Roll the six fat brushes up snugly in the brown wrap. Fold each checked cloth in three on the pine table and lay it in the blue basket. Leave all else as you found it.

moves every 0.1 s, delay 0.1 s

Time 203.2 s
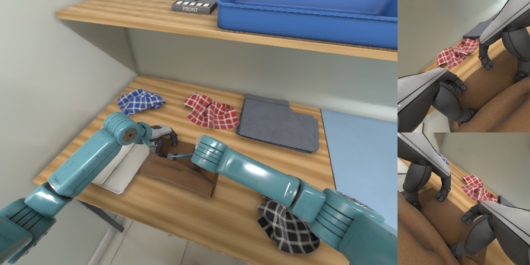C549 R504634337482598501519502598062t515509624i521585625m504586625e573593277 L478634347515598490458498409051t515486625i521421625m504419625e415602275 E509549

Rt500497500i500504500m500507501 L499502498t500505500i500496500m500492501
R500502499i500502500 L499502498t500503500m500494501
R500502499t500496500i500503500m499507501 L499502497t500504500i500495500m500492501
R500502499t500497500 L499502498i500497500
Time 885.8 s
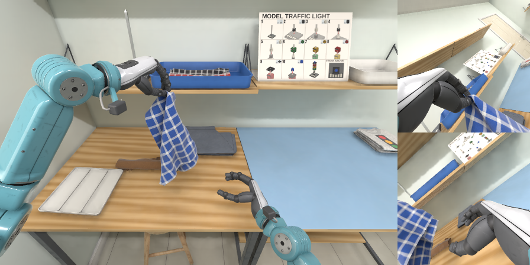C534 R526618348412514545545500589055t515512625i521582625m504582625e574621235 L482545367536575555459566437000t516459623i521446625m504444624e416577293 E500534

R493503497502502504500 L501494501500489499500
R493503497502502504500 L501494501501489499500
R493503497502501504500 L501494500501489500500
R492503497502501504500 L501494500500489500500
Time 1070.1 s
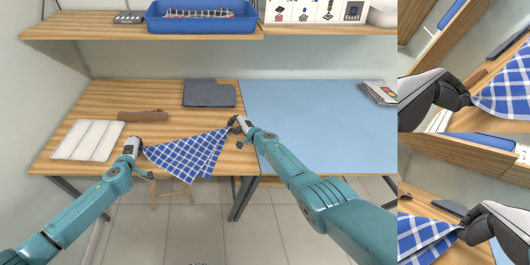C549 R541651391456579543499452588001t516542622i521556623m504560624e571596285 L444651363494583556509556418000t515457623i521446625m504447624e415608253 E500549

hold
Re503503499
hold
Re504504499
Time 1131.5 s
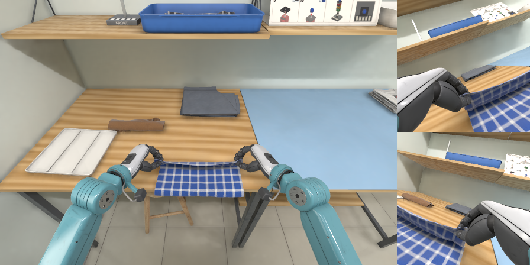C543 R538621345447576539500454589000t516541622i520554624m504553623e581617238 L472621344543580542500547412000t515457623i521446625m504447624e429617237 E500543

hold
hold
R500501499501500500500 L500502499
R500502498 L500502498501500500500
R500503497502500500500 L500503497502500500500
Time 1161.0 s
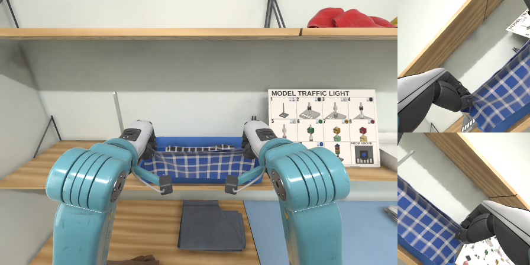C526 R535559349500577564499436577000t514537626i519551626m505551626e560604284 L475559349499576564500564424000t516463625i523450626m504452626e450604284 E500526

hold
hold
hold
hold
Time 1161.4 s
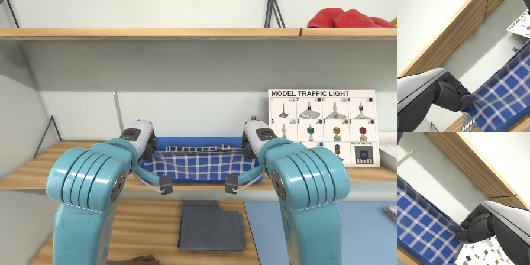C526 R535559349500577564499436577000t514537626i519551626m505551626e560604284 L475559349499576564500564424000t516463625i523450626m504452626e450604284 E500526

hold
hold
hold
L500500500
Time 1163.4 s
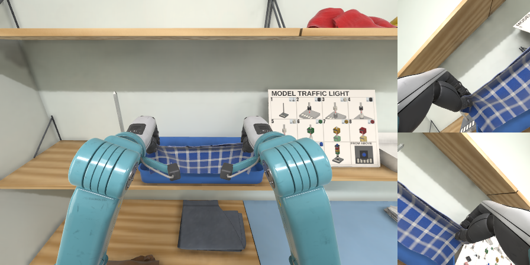C526 R536559360500576565510435576000t514537626i519551626m505551626e564600287 L476559359499576565511565425000t516463625i523450626m504452626e446600288 E500526

R503498528501506505500e509488511 L503499529501494495500e493486512
R503498529501505504500 L503498529501495495500
R503500529500504504500 L502499529500497496500
R502500528500503503500 L502500529500497497500
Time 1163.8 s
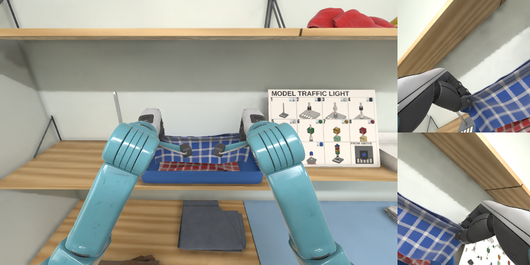C526 R537558370500576565519436575000t514537626i519551626m505551626e565596292 L477558370499576565519564426000t516463625i523450626m504452626e445594292 E500526

R501500528500502502500 L501501529499498498500
R501502529499501501500 L501502529
R500503529498501500500 L500502529499500500500
R500503529498500500500 L500503529498500500500
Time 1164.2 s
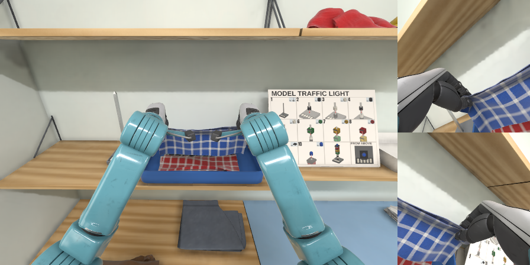C526 R537559383501577564522438575000t514537626i519551626m505551626e563591295 L478559383499577564522562425000t516463625i523450626m504452626e448589296 E500526

R500503529498500500500e491488507 L500503529498500500500
R500504528498500500500e489488507 L501504528498500500500e509487507
R500506528498500500500e490487507 L500506528498500500500e512488506
R500508527497500500500e492486507 L500508528497500500500e511486506
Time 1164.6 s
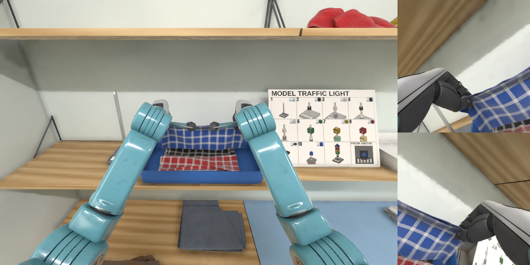C526 R537561395501579561522441577000t514537626i519551626m505551626e560585299 L478561395499579561522559423000t516463625i523450626m504452626e451583299 E500526

R500510527497500500500e492484507 L500510527496501500500e509484506
R500512526496500500500e493484507 L500512526496501500500e508483505
R500515524496500500500e494484506 L500515524496500500500e508484506
R500517521496500500500e495484506 L500517522496500500500e508484506
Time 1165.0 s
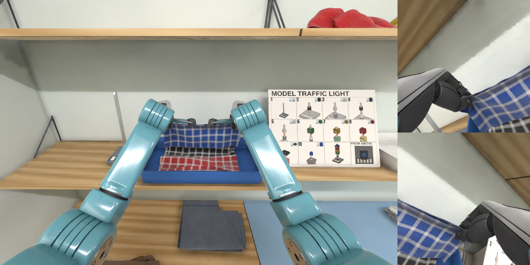C526 R537568407501584555522446581000t514537626i519551626m505551626e557577302 L478567407500584555522554419000t515463625i523450626m504452626e455576302 E500526

R500517518496500500500e495486505 L501517518496500500500
R500516513496500501500e496488504 L500516513496500500500
R500513508497500501500e497492502 L500513508497500500500
R500509505498500500500 L500509505498500500500
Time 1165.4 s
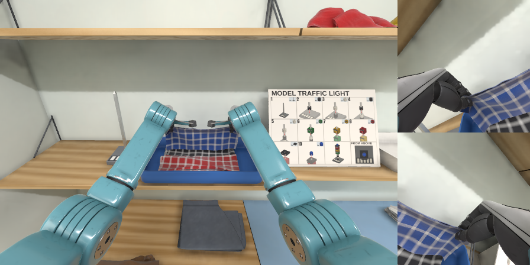C526 R537574412500586550522451584000t514537626i519551626m505551626e555572303 L478574412500586550522549416000t515463625i523450626m504452626e457570303 E500526

hold
hold
R500500500 L500500500
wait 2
R500500500500499500500
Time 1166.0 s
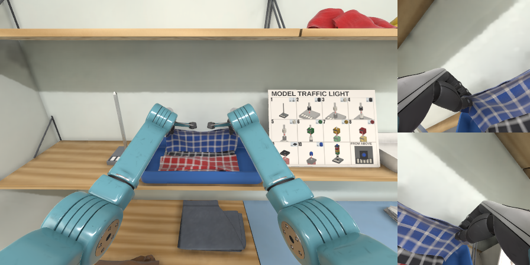C526 R537575413500587550522451584000t514537626i519551626m505551626e554572304 L478575413500587550522549416000t515463625i523450626m504452626e457570304 E500526

hold
hold
hold
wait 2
R501500499 L500499499
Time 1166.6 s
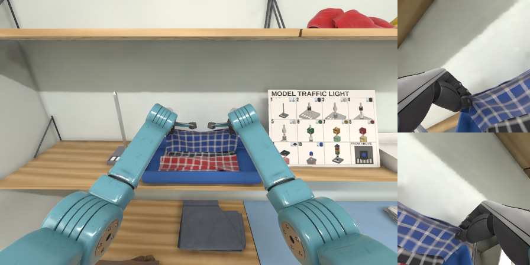C526 R537575413500587550521451585000t514537626i519551626m505551626e555572304 L478575413500587550522549416000t515463625i523450626m504452626e457570304 E500526

hold
hold
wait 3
R500501499 L500501499
R500503498 L500503498
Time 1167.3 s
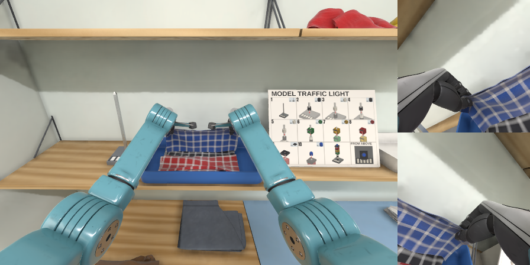C526 R537575412500587550521451585000t514537626i519551626m505551626e555572303 L478575412500587550522549416000t515463625i523450626m504452626e457570304 E500526

R500505496 L500506496
R499506494499501500500 L500507494499500499500
R499507492 L500507492
R499506490 L500506491
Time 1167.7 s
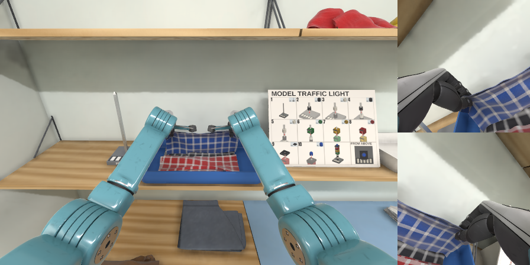C526 R537577410500587549522452585000t514537626i519551626m505551626e555576302 L478577410500587549522548415000t515463625i523450626m504452626e457574302 E500526

R500506489 L500506490
R501505489 L500505489
R501505489 L500505488
R500505488 L500505488
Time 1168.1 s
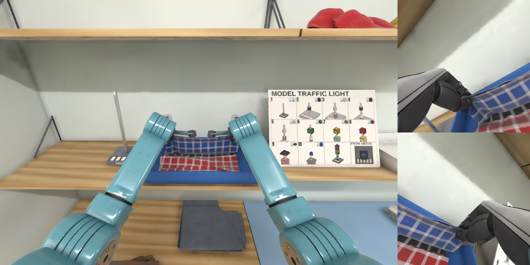C526 R537580404500587549522452585000t514537626i519551626m505551626e556582300 L478580404500587549522548415000t515463625i523450626m504452626e456581300 E500526

R499505489499500500500 L500505489499500500500
R500506489e505510496 L499505489
R500506490499500500500 L499506489499500500500
R500506490499500500500 L500507490498500500500
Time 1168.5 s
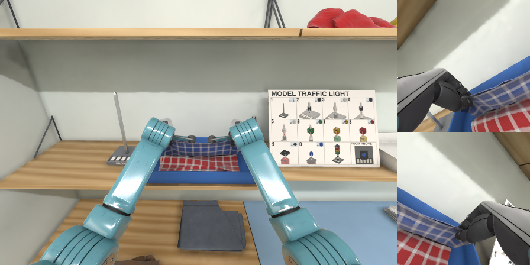C526 R537582400500588548522453585000t514537626i519551626m505551626e557587297 L477582400500588548522547415000t515463625i523450626m504452626e455586297 E500526

R500507490498500500500 L501507491498500500500
R500508491497500500500 L500508491498500500500
R500509492497500500500 L500509491497500500500
R500509492497500500500 L500509492497500500500
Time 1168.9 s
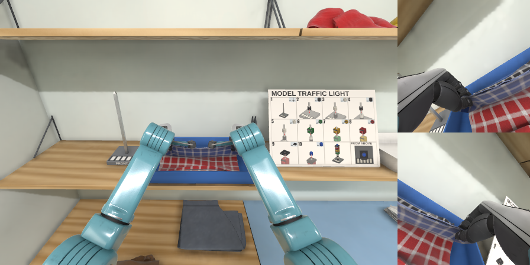C526 R537585396500589546522456587000t514537626i519551626m505551626e558590295 L478585396501589546522545413000t515463625i523450626m504452626e454589295 E500526

R500509493497500500500 L500510493496500500500
R500509494496500500500e496504497 L500509494496500500500
R500509495495500500500e494503497 L500509495496500500500
R499508496496500500500e495502498 L500509495495500500500e505502497
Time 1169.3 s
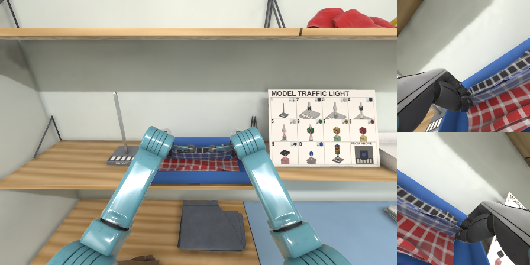C526 R537589393500592540522461589000t514536626i519551626m505551626e557592294 L478590393500592540522539411000t515463625i523450626m504452626e454591294 E500526

R500508497496500500500e497501498 L500508496495500500500e507501498
R500507497496500500500e497500499 L501507497496500500500e505500499
R500505498497500500500 L500505499e502500499
R500503499498500500500 L500503499498500500500e501500500
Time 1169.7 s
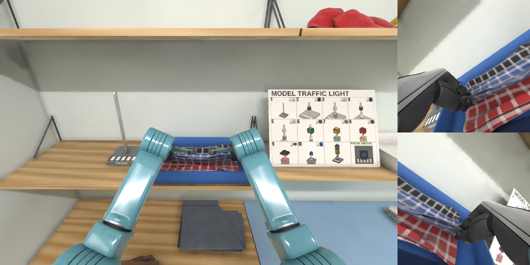C526 R537592392500593536522465591000t514536626i519551626m505551626e555592294 L478593392501593536522535409000t515463625i523450626m504452626e456591294 E500526

R500502499 Le501500500
hold
hold
hold
hold
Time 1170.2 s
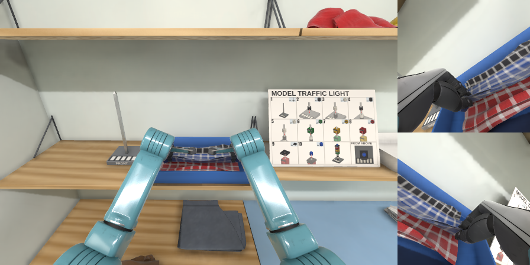C526 R537593392500594535522466591000t514536626i519551626m505551626e555592294 L478593392501594535522534408000t515463625i523450626m504452626e457591294 E500526

hold
R500501500499500500500 L500501500
R500502500 L499502500499500500500
R500502499498500500500 L499503500498500501500
R500503499498500500500 L500502499498500501500
R501503500498500500500e495499500 L501503499498500500500
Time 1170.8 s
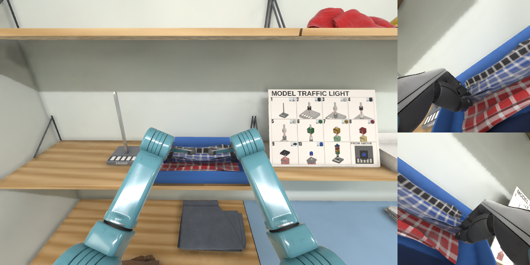C526 R537594391500595533522468592000t514536626i519551626m505551626e555592294 L478594391500595533522532408000t515463625i523450626m504452626e457590294 E500526

R501503500498500500500 L500503499497500500500
R500503499497500500500 L499503500
R500502499 L500503500498500500500e504499500
R500502499498500500500 L500503499498500500500e505499499
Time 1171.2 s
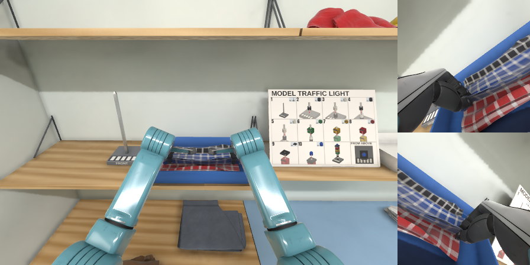C526 R537595391500596529522471593000t514536626i519551626m505551626e554591294 L478595391500596530522529407000t515463625i523450626m504452626e458590294 E500526

R500502499498500500500 L500502499498500500500
R500502500 L500502500
R500502500499500500500 L500502500499500500500
hold
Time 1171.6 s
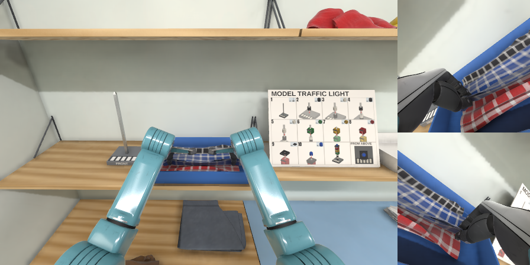C526 R537596391500596527522473594000t514536626i519551626m505551626e554591294 L478596391500596527522527406000t515463625i523450626m504452626e458590294 E500526

hold
hold
hold
R500500500499500500500t502520493i501489496m500495497 L500500500499500500500t501483494i497511496m500505497
R500500499498499500500t502511496i501496498m500500498e495499500 L500499499498500500500t500490496i498503498m500499498
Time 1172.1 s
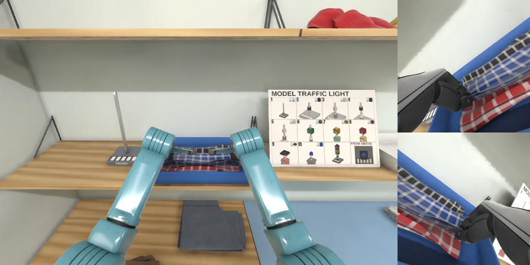C526 R537596391500596527522474594000t515536626i520551626m505551626e554590294 L478596391500596527522526406000t515463625i522450626m504452626e458589294 E500526

R500500499498499500500t501505498i501504501m500503499 L500499499498500500500t500495499i499496501m500495499
R500499499498500500500t500496499i500509500m500509500 L500499499498500500500t501503499i500491500m500487500
R500499499t500502499i501506500m499503500 L500499499498500500500t501498499i500493500m500494500
R500499499498500500500t500496499i501512499m499507500 L500499499498500500500t501505499i500486499m500491500
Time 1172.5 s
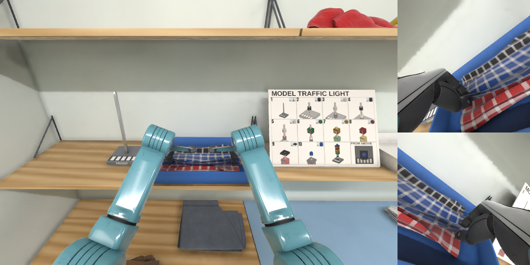C526 R537596390500597524521476595006t515536625i521556626m504557625e552590295 L478596390500597524522523405005t515464624i521445626m504442626e459588295 E500526

Rt500499500i500504499m500502500 Lt500502500i500495500m500499500
R499499499498500500500t500493500i500506500m500507500 L499500499498500500500t500507500i500494500m500494500e504499500
R500499498498500500500t500496500i500501500m500503500 L499500499498500500500t500504500i500499500m500497500e505498500
R502499498498500500500t500492500i500507500m500508500 L498499499498500500500t500508500i500494500m500492500e503498501
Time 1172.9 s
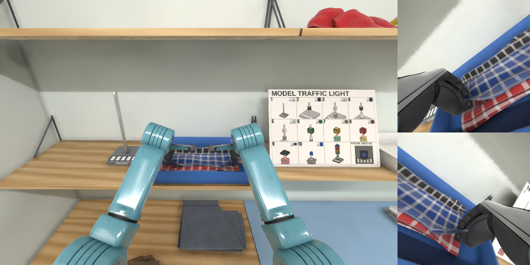C526 R537595389500598521521479595017t515531625i521563625m504563625e552588295 L477595390500598521522521405017t515469624i521437626m504437625e460587295 E500526

R504499499498500500500t500497500i500502500m500503500e497497501 L496499499498500500500t500504500i500497500m500497500e501497501
R504500499497500500500t500494500i500506500m500506500e497497501 L496499498497500500500t500506500i500495500m500494500e501497501
R504499499497500500500t500497500i500503500m500502500e498496502 L496498498497500500500t500503500m500497500
R504499499497500500500t500495500i500505500m500504500 L496499499497500500500t500504500i500496500m500496500
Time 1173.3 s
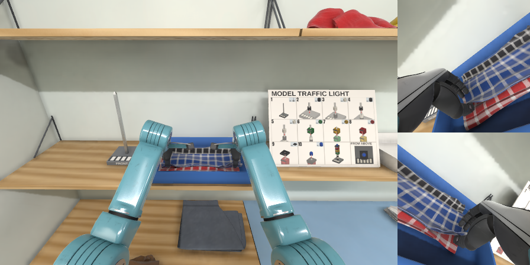C526 R539595389500598517521483596028t515525624i521569625m504569625e551587296 L476595389500598517522517404029t515475624i521431626m504431625e460586296 E500526

R504499499498500500500 L496499500t500503500i500497500m500497500
R505499499498500500500m500503500 L495499499498500500500
R506499499t500498500i500501500 L494499499t500502500i500498500
R506498499499500500500i500501500 L494499499499500500500e502499500
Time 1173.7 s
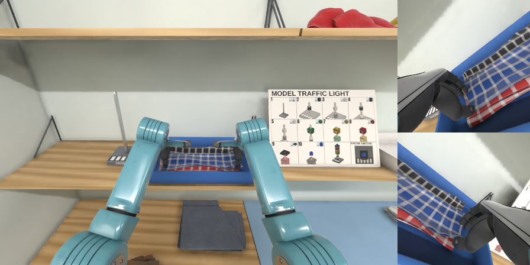C526 R541595388500599514521486597035t515522624i521572625m504572625e552586297 L473595388500599515522514403035t515478624i521428626m504428626e459585297 E500526

R506499499499500500500i500501500m500501500e498499500 L494499499499500500500t500502500m500499500
R506499499499500500500 L495499499498500500500
R505499499498500500500t501499500i500501500m500501500 L495499499i500499500m500499500
R505499499 L494499499
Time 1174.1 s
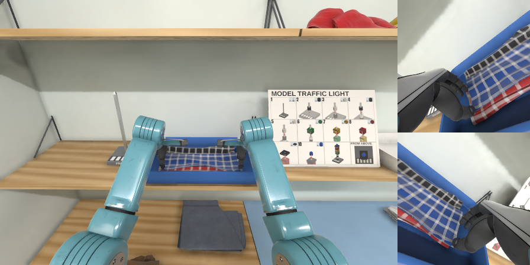C526 R543594388500599512521488597037t515521624i521573626m504573625e552586297 L471594388500599513522512403037t515479624i521427626m504427626e460585297 E500526

R506499499499500500500t500498500i500501500m500501500 L495499499499500500500m500499500
R505497499t500499500 L495497500
R504495500 L496495500
R503495500501500500500t500499500 L497495500t500501501e503499500
